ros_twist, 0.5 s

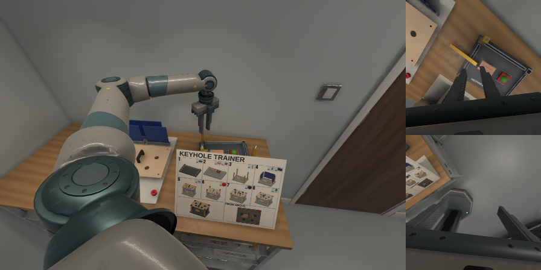R 467 -233 502, 0 0 -100, 0 -100 0, 128. L 547 526 207, 0 4 -100, 100 -5 0, 34. Base. Head 47 41. Camera 112 64 722, 51 56 -66, 74 -68 0

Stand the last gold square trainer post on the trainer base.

right_twist: {linear: {x: 0.000, y: -0.001, z: 0.000}, angular: {x: 0.00, y: 0.00, z: 0.00}}
right_gripper: {position: 0.128}
left_twist: {linear: {x: 0.007, y: -0.017, z: -0.067}, angular: {x: 0.39, y: 0.17, z: 1.10}}
left_gripper: {position: 0.034}
cmd_vel: {linear: {x: 0.000, y: 0.000}, angular: {z: 0.000}}
head: {pan: 0.00, tilt: 0.00}
